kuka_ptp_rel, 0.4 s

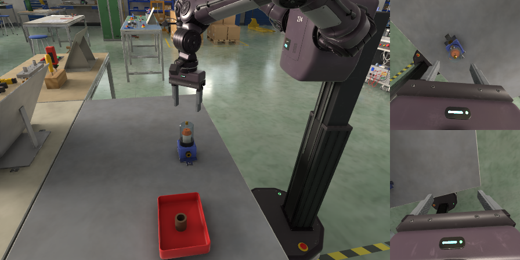R joints -56 143 55 83 -81 28 130, 552 -269 1125, 0 0 -100, 0 -100 0, 110. L joints 121 31 -127 93 -69 25 -151, 531 189 1067, 0 0 -100, 88 -48 0, 75. Torso joints 804. Camera 523 923 1400, -3 -86 -51, -100 2 2

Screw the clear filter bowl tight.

R: PTP_REL {A1 0.07, A2 -0.12, A3 0.02, A4 0.17, A5 -0.01, A6 -0.05, A7 0.05}
L: PTP_REL {A1 0.95, A2 0.20, A3 0.35, A4 0.27, A5 -0.88, A6 0.64, A7 -0.16}
